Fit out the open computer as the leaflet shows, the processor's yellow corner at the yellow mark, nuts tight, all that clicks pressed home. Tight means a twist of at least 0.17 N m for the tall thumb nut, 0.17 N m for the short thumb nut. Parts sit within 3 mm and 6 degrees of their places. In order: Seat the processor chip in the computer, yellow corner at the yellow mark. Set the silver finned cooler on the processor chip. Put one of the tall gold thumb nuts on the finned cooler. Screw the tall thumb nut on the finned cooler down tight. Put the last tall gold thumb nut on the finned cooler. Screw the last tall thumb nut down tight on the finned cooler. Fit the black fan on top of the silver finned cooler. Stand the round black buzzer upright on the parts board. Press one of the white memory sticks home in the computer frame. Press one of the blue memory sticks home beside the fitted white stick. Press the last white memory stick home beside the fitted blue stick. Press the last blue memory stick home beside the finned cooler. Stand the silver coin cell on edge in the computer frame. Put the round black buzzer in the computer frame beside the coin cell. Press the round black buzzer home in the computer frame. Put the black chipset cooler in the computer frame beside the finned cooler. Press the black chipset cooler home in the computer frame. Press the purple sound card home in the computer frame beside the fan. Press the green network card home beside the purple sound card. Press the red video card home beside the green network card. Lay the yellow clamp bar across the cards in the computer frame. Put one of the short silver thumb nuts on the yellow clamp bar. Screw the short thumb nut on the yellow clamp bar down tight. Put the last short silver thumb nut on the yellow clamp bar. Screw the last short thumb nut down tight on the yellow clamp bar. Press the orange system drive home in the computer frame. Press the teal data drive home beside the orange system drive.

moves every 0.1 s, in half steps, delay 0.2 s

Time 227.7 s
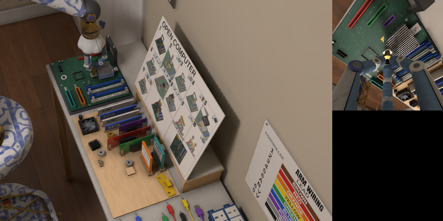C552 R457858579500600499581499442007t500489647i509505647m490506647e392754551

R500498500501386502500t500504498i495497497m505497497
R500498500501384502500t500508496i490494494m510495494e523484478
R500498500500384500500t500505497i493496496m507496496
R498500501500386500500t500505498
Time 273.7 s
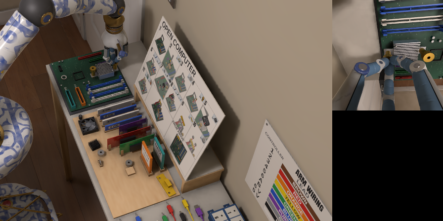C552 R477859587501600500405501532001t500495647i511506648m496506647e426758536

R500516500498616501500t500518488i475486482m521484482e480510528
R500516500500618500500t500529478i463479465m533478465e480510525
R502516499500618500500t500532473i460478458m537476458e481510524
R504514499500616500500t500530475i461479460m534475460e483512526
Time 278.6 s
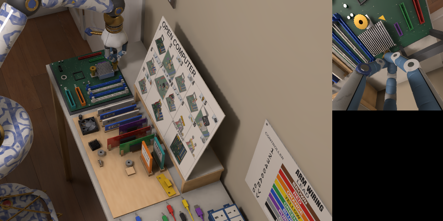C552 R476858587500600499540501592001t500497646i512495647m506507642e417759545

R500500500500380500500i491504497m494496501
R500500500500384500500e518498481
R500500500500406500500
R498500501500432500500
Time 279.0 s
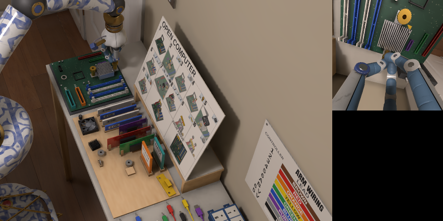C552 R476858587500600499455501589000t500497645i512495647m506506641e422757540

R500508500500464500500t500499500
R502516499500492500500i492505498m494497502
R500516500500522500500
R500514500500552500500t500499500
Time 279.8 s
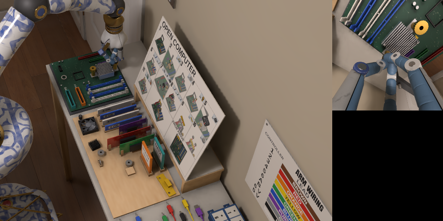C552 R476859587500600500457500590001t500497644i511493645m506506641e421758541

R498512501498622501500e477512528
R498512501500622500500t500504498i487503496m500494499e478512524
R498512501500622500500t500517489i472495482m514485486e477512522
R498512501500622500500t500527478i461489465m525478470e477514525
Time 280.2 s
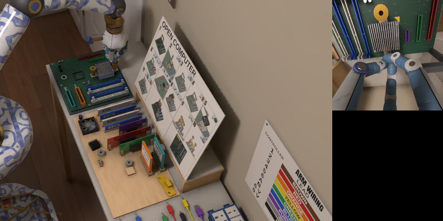C552 R476859587500600499542501591000t500497644i511493644m506507641e416760546

R498510501500622500500t500528477i460489463m524477469e477516525
R498508501500622500500t500524480i461491465m519477473e478516524
R500500500500620500500t500515487i471499477m510477481e479514521
R500498500500620500500t500512490i473500479m507477484
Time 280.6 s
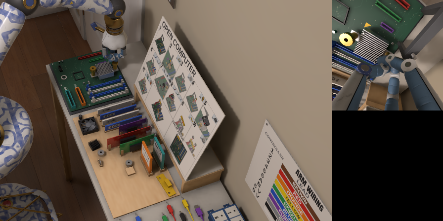C552 R476861587500600499597500525018t500511635i499483634m522507631e412763551

R500500500500620500500t500481512i506520510m472495517
R500500500500620500500
R500502500500620500500i504520508
R500500500500620500500e479522521
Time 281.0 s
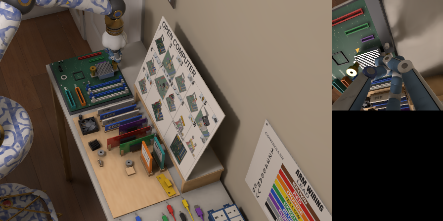C552 R476860587500600500581500441019t500512637i504484640m522508634e408766555

R497506500500618500500
R497506500500618500500i496514503
R499506498498620501500
R497508500498616501500
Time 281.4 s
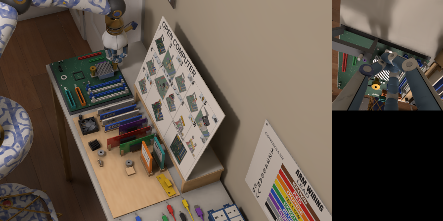C552 R476860587500600500506500400007t500504642i510489644m515506638e404770559

R498508501500596500500e487524516
R498508501500568500500e491520513
R498508501500536500500
hold
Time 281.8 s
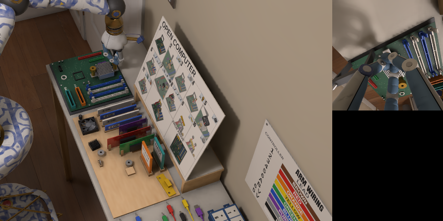C552 R476860587500600500435500424007t500504642i510489644m514506638e402774562

R498508501498502501500
hold
hold
R498496501
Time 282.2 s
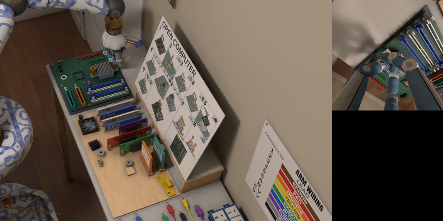C552 R476860587500600499427500431007t500503642i510489644m514506638e402775562

R498486501501494502500
R500488500500474500500
R499492498500448500500
R500498500500418500500t500499501
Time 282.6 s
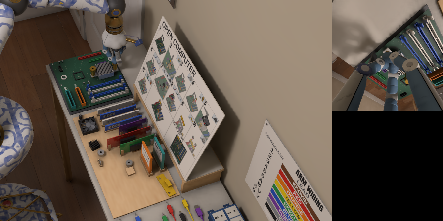C552 R476858587500600499430499429002t500497646i513494647m508506642e402773562

R500500500500394500500e511482488
R500498500500384500500t500502499i488505496m494493501
R500500500500380500500t500514491i473497484m508485490
R500500500501380502500t500519486i467493476m515481483
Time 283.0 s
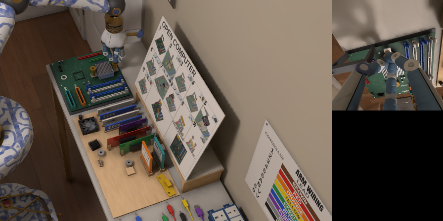C552 R476858587500600499487499401001t500498646i512495647m507506642e404769559

R500500500501380502500t500521484i464491473m517479480e514482483
R500498500500380500500t500518487i467493477m513481483
R500498500500382500500t500510493i476500487m503485492
R500498500500382500500t500501500i489508497m493489501
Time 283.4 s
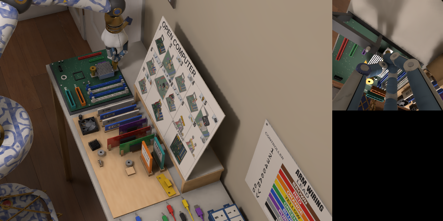C552 R476858587500600499568500427007t500504641i505488641m515507638e408765555

R500500500500380500500t500492504i498513503m483494508
R500500500500380500500t500489505i500514503m481496509e517486480
R500498500501382502500m481496509
R500498500501382502500
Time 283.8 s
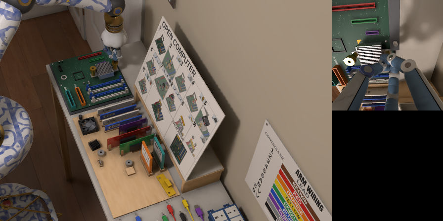C552 R476858587500600499600500506007t500504642i509489644m514507638e412762551

R500500500500380500500
R500500500500380500500e516492481
R500500500500382500500
R500498500500382500500t500500499i491504498m492496502
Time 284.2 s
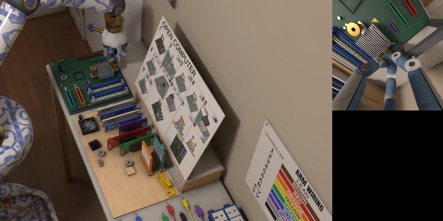C552 R476858587500600499559500581001t500497646i512495647m506506642e416759546

R500498500500380500500t500502499i490503497m495495501
R499500498500380500500t500502499
R500500500500386500500m495496501
R500500500500406500500t500501499i491503497
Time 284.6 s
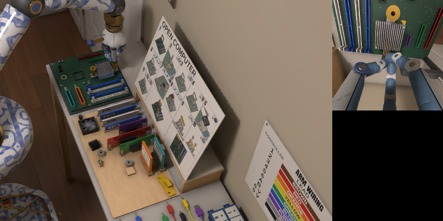C552 R476858587500600499475501597000t500496646i512496647m504507643e421758541

R500500500500432500500e508500493
R498508501500464500500
R500516500500492500500t500500499
R500516500500522500500i492504498m495497502
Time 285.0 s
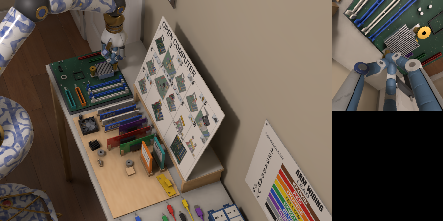C552 R476858587500600499424501565000t500496646i512496647m504507643e423758539

R502514499500550500500
R502514499500584500500
R502512499500608500500i493505499
R500512500500620500500t500513493i478497489m509488491
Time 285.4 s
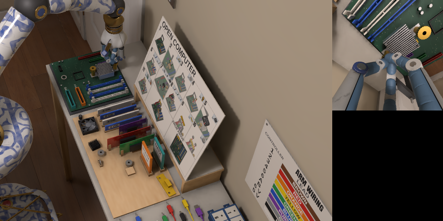C552 R476859587500600499440501580000t500495645i511495645m504507643e422758541

R500512500500622500500t500524483i465490473m522481476
R498512501500622500500t500530476i459487461m527477465e477514528
R500512500500622500500i459488462m524477468e475514529
R500506500500622500500t500521483i465495470m515477477e477512525
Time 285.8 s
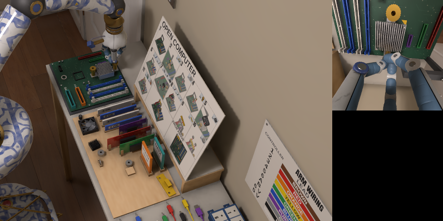C552 R476859587500600499521500598001t500500643i510492643m511506638e417760545

R499498498500620500500t500513489i473500479m507477484
R500498500500620500500t500512490
R500500500500620500500t500481512i506520510m472495517
R504500502502620499500t500512491i469501474m508476485e478516524
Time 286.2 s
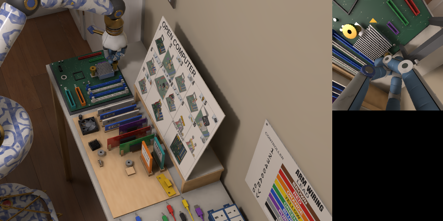C552 R476861587500600499589501545023t500515635i500482637m524506630e413763550

R502500499500620500500t500481511i504522509m472496516
R499500498500618500500
R500500500500618500500i503521508m473497513
R500502500500620500500
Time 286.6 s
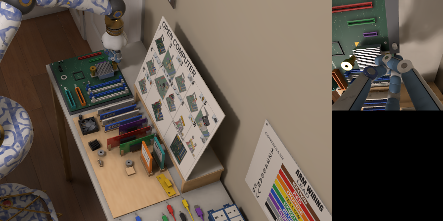C552 R476861587500600499591500460018t500511638i504483640m521506635e409766555

R497506500500620500500e480524523
R497508500500620500500
R497508500498618501500t500492505i495514502m482496509
R497508500498618501500
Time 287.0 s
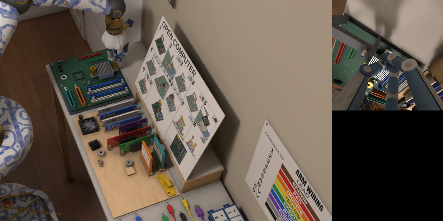C552 R476860587500600500527500404008t500504642i509488644m515506637e405770559

R497508500500616500500
R497508500500596500500e487524516
R498508501500568500500
R498508501500536500500
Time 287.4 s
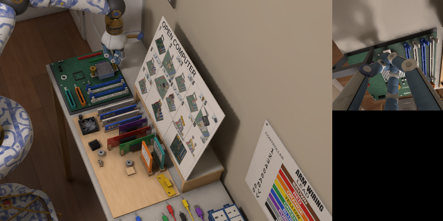C552 R476860587501600500446500416007t500504642i509489644m515506638e402774562

hold
hold
R498498501
R498488501500496503500
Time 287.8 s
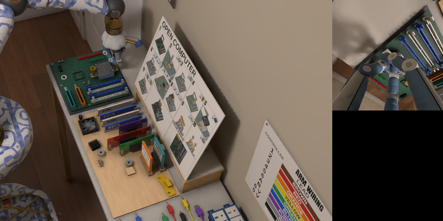C552 R476860587501600499427500431007t500504642i509489644m514507638e402775562

R498488501500476500500i495513502
R500492500500448500500
R500498500500416500500m485496507
R502500499500394500500e511484488
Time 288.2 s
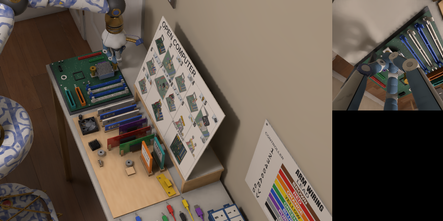C552 R476858587500600499436500423003t500501644i511491646m512506640e402773561

R500498500500384500500
R500500500500380500500
R500500500500380500500
R500500500500380500500t500496502
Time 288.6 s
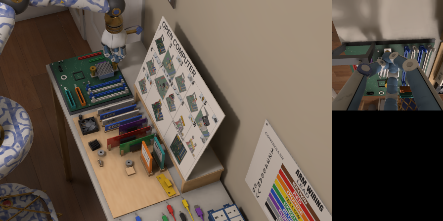C552 R476858587500600499509499400002t500500645i511491646m511506640e405769558

R500498500500382500500e514482483
R500498500500382500500
R500500500500380500500m485496506
R500500500501380502500
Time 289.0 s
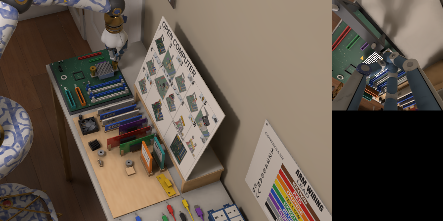C552 R476858587500600499582499443002t500500645i512491646m511506641e408765554

R500498500501382502500i494510501e518486481
R500498500500382500500
R500500500500380500500t500497501i493510500m486496505
R500500500500380500500i493509500m487496505
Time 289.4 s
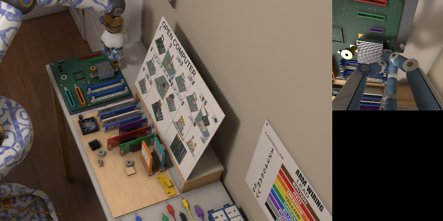C552 R476858587500600500596500527002t500499645i512492646m510506641e412761550

R500498500500380500500i492509500
R499498498500380500500t500498500i491508499m489495504
R500500500500382500500t500499500e517494483
R500500500500382500500
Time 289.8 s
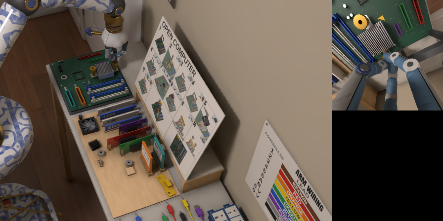C552 R476858587500600500540500592002t500499645i512492646m510506640e417759545

R498500501500382500500i490507498m490495504
R500498500500384500500
R500498500500404500500
R500502500500432500500
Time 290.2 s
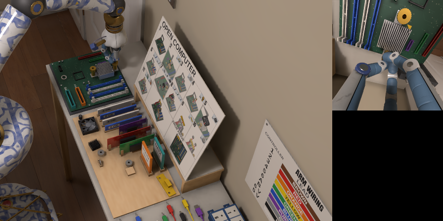C552 R476858587500600499455501590002t500499644i511492646m510506640e421758540

R500510500500464500500
R500516500500492500500
R499514498500524500500i490507499
R502514499500552500500
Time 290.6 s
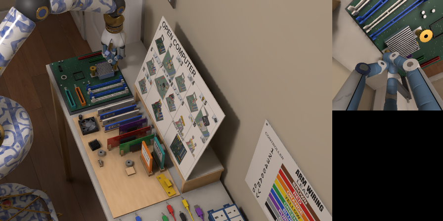C552 R476859587500600499422500563002t500499644i511491645m510506640e423758539

R502514499500582500500e481508521
R499514498500608500500i491508500e478510527
R497514500501620502500m490496504e478510527
R499514498501622502500
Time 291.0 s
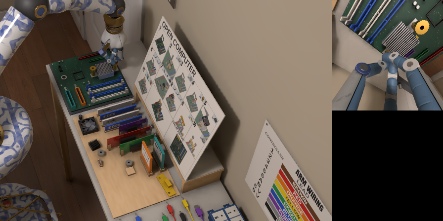C552 R476859587501600499457501590002t500499644i511491645m510506640e420759542

R497514500500622503500
R497514500498622501500
R497514500500622500500i492508500
R497514500500622500500
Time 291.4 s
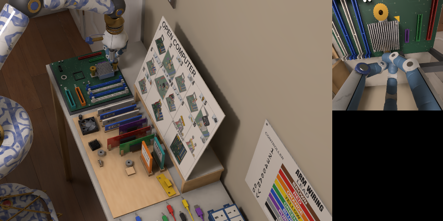C552 R477859587500600500542500591002t500499644i510491645m510506640e416760547

R496514501500622500500e477520528
R497514503500622500500e475522529
R497514503500622500500e477522528
R497514503500622500500
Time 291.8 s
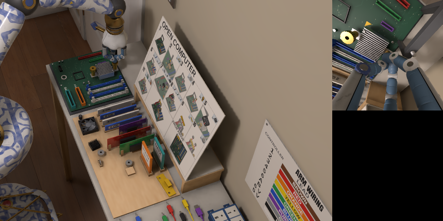C552 R476859587500600500597500526002t500499644i510491644m510506640e411763551

R497514503498622501500
R500514503498622501500i493508500
R500514503499622498500m490497504
R500514503499624498500t500498501e480528525
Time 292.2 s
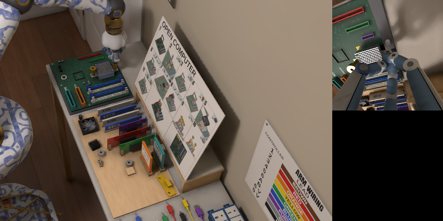C552 R476859587500600500582500442002t500499644i510491644m510506640e408766555

R500514503498624501500t500510493i478500489m504488494e483532526
R501514502498622501500t500521484i465493473m516480480e486532523
R501514502498622501500t500527477i458490462m522477470e486530520
R501510502500618500500t500525479i460491464m519477472e487528519
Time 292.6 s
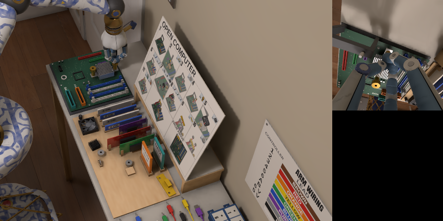C552 R476860587500600500507500400002t500501643i510491643m511506638e404771560

R500504500500598500500t500519483i467497471m514476477
R499500498500570500500t500498502i487508497m492486503
R500500500500538500500t500482511i504519509m473495516
hold
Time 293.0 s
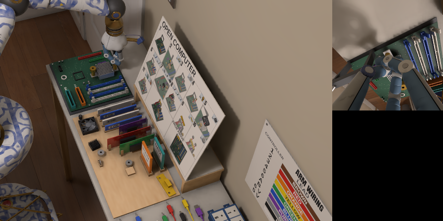C552 R476861587500600500436500424021t500514635i501483638m523507631e402775562

hold
hold
R500494500
R500484500i497517504
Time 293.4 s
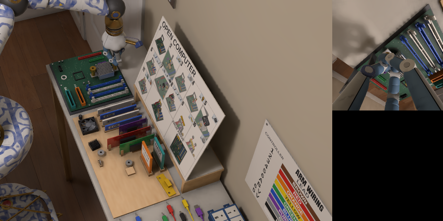C552 R476860587500600500428500431012t500507640i507486643m517506637e402775563

R500486500
Rm485496507
hold
Rm486496506
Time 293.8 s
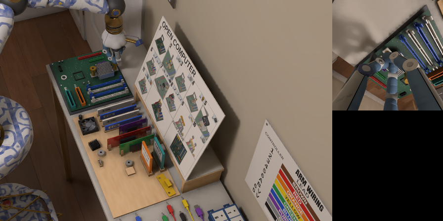C552 R476858587500600500428500431002t500499645i512492646m511506640e401774562

hold
Rt500495501i496506500m488501505
Rt500489502i501509500m483504505
Rt500482502i507512500m477508505
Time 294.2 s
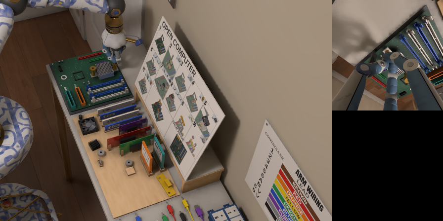C552 R476858587500600500428500431002t500499645i512493647m509506641e401774562

Rt500482501i509513500m478508504
Rt500488500i506512500m484502502
hold
Ri500505500
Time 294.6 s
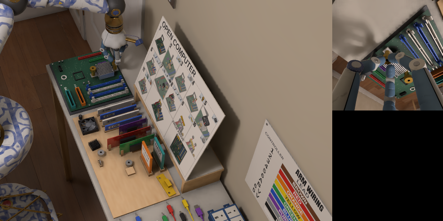C552 R476858587500600500428500431021t500481647i518504646m488513646e401774562

Rm498499500
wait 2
R501498502
R501498502499496498500
R500498500499476498500
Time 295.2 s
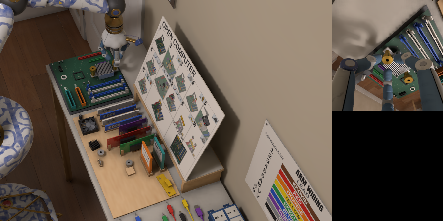C552 R476858587500600500428500431028t500478646i519511646m481511647e402774562

R500500500500450500500t500502500i498499500m503498500
R500500500498418501500t500505500i496498500m505497500
R500500500498394501500i496498500e511486488
R500498500500384500500t500505500i496498500m505497500
